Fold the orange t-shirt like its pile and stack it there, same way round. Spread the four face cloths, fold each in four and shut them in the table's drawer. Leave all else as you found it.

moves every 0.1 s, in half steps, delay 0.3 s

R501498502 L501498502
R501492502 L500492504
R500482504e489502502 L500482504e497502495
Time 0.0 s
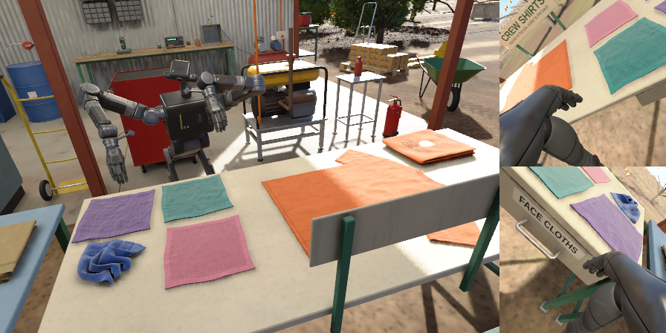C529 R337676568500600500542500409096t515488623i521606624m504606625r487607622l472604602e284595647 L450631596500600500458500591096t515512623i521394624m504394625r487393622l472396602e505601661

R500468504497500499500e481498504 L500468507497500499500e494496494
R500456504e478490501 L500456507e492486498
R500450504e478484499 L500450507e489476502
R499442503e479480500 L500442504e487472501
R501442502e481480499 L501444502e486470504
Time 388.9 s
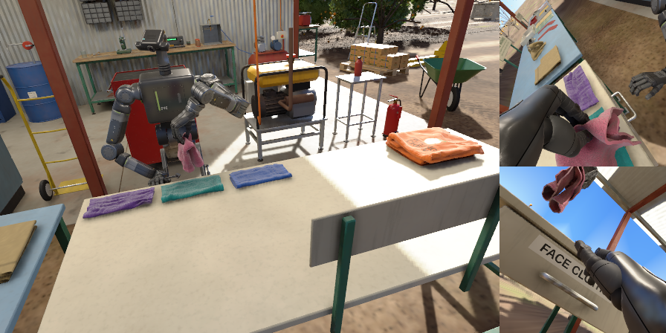C529 R377707568522537410509407464000t564596580i523581605m504574618r486578605l470561596e297674637 L421627548498600499597502525000t514464623i521450625m504449627r487452622l472451609e480613611

Rm500502504l500502503
Rm500503504l500503503
Rl500504503
Rl499504503
Rl499504503
Rm501507492l499504496
Rm501511486l499504489
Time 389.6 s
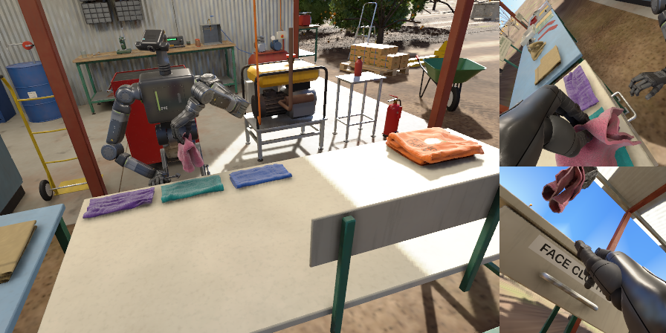C529 R377707568522537410509407464000t564596580i523581605m504572626r486578605l470563603e297674637 L421627548498600499597502525000t514464623i521450625m504449627r487452622l472451609e480613611

hold
hold
Rm500503498l500502497
Rl500500497
Rl500500498
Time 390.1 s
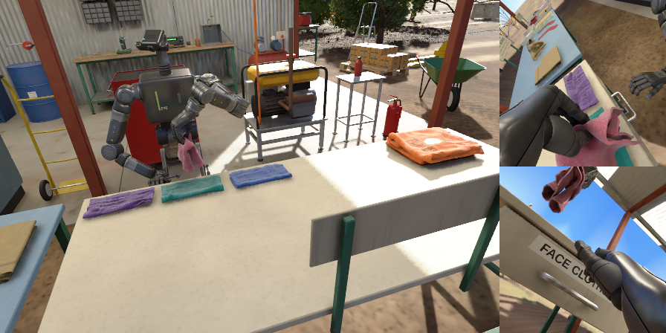C529 R377707568522537410509407464000t564596580i523581605m505583612r486578605l468568594e297674637 L421627548498600499597502525000t514464623i521450625m504449627r487452622l472451609e480613611

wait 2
Rl498494503
hold
Rl500489496
Rl501489495
Rl502490494
Rl503492494
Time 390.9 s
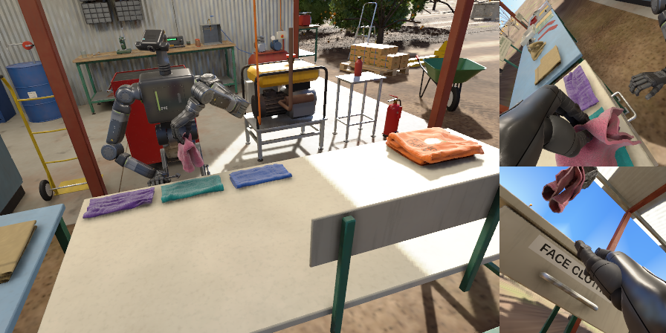C529 R377707568522537410509407464000t564596580i523581605m505584611r486578605l467563594e297674637 L421627548498600499597502525000t514464623i521450625m504449627r487452622l472451609e480613611

Rl503492493
Rl503493493
Rl503494492
Rl503495492
Rl502495492
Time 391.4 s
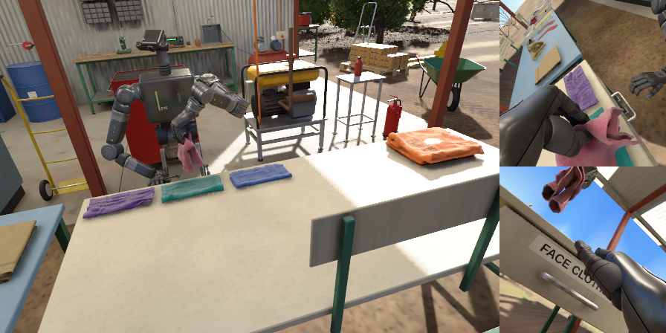C529 R377707568522537410509407464000t564596580i523581605m505584611r486578605l470548583e297674637 L421627548498600499597502525000t514464623i521450625m504449627r487452622l472451609e480613611

Rl501496492
Rl501497492
R504500491501500497500l501498492
R513504470501500495500l501499492
R519506452500500493500l501499492
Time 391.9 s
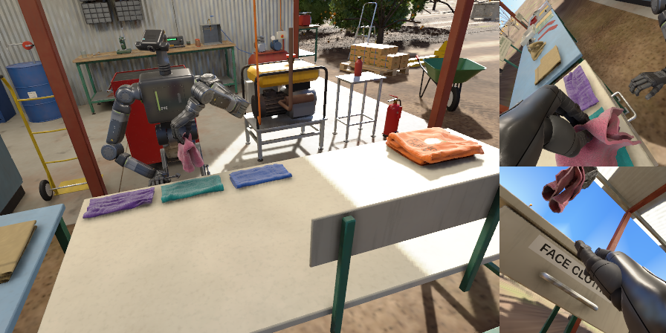C529 R377707568522537410509407464000t564596580i523581605m505584611r486578605l474540570e297674637 L421627548498600499597502525000t514464623i521450625m504449627r487452622l472451609e480613611

R522508446502500492500l501499493
R520508447502500492500l501498494
R523508448502500492500l501499496
R516510460501500495500
R509516479l500500499
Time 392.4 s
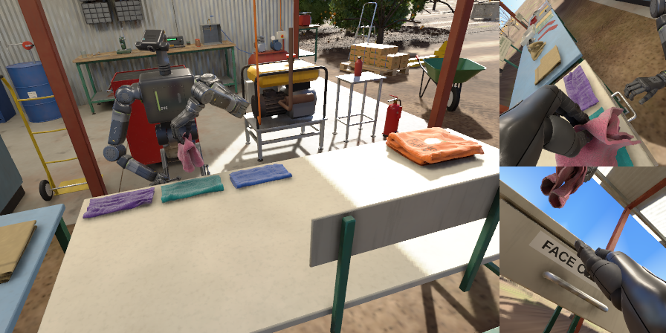C529 R380709560524537410505407463000t564596580i523581605m505584611r486578605l476539559e302675633 L421627548498600499597502525000t514464623i521450625m504449627r487452622l472451609e480613611

R502520496
R501522502
R499522503
R499524503
R501524502
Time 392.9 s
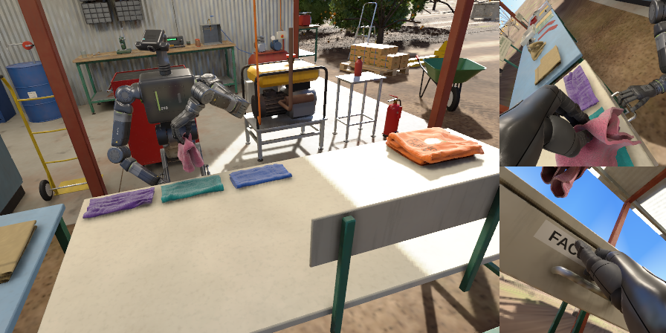C529 R384713552526537411502408462000t564596580i523581605m505584611r486578605l476537555e310676629 L421627548498600499597502525000t514464623i521450625m504449627r487452622l472451609e480613611

R501522502
R501516502
hold
hold
R498500501
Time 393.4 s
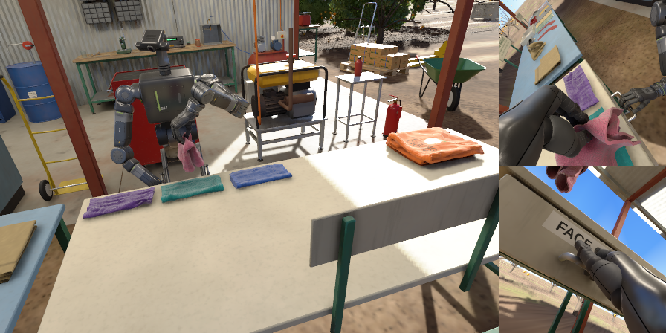C529 R384719552526537411502408462000t564596580i523581605m505584611r486578605l476537555e314677629 L421627548498600499597502525000t514464623i521450625m504449627r487452622l472451609e480613611

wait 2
R499498505
R496498509
R496500514
R496500516
R497500518
R494500522
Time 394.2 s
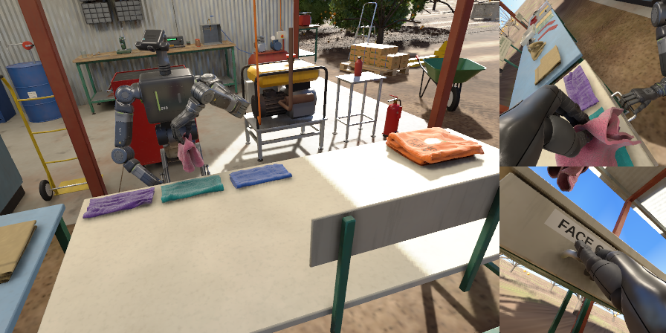C529 R384720553526538411502408461000t564596580i523581605m505584611r487580606l476537555e313677629 L421627547498600499597502525000t514464623i521450625m504449627r487452622l472451609e480613611

R492500530
R490500538
R490500543
R490500543
R490500543
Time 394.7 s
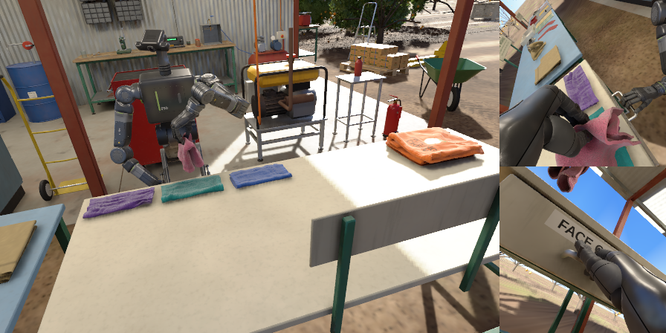C529 R383720555526539412503408460000t564596580i523581605m505584611r487581606l476537555e312677630 L422627547498600499597502525000t514464623i521450625m504449627r487452622l472451609e480613611

R491500540
R493500532
hold
hold
hold
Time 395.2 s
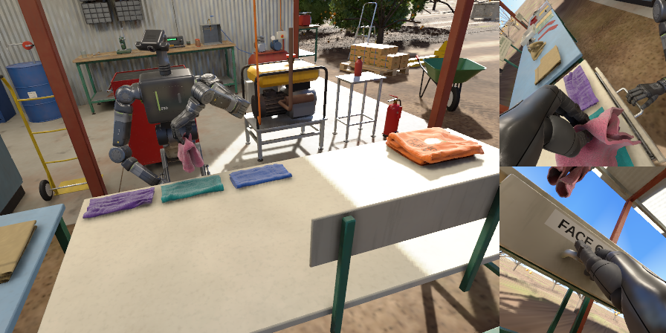C529 R381720562526539412503408460000t564596580i523581605m505584611r487582606l476537555e308677634 L421627547498600499597502525000t514464623i521450625m504449627r487452622l472451609e480613611

R492500535
R488500555
R483500570
R483500570
R483500570
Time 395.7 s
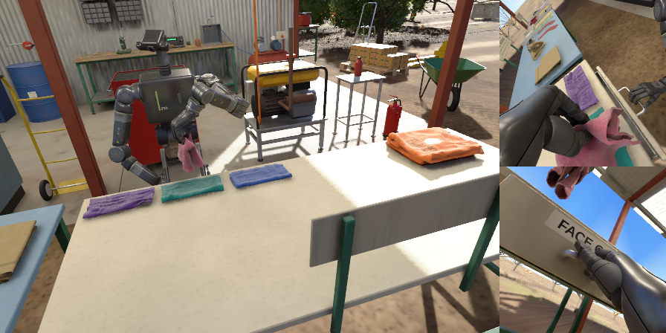C529 R380720566526539412503408460000t564596580i523581605m505584611r486582607l476537555e307677636 L421627547498600499597502525000t514464623i521450625m504449627r487452622l472451609e480613611

R484500569
R484500569
R483500570
R483500570
R484500569
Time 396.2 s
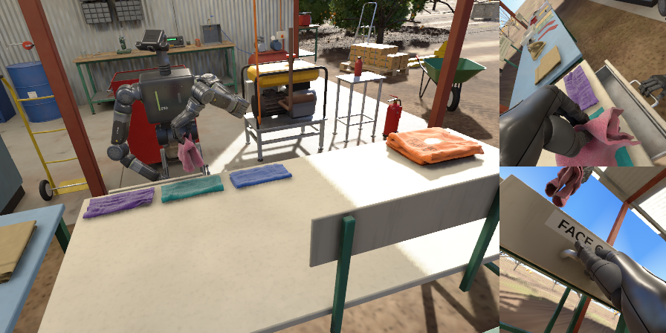C529 R377720578526539412503408460000t564596580i523581605m505584611r486582607l476537555e303677642 L421627547498600499597502525000t514464623i521450625m504449627r487452622l472451609e480613611

R484500569
R484500569
R484500572
R485500566
R490500550
